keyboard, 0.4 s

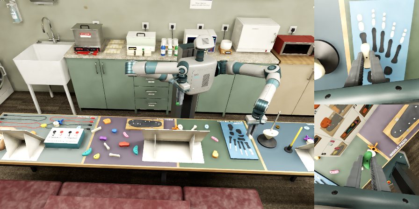R 166 862 1148, 0 100 0, -48 0 88, 19. L 673 1069 1052, 0 100 0, -100 0 -8, 15. Base. Camera 1178, 1 61 79, 100 -2 0

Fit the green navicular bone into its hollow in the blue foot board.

R> x19 L> d5 f30 s12 q1 x15
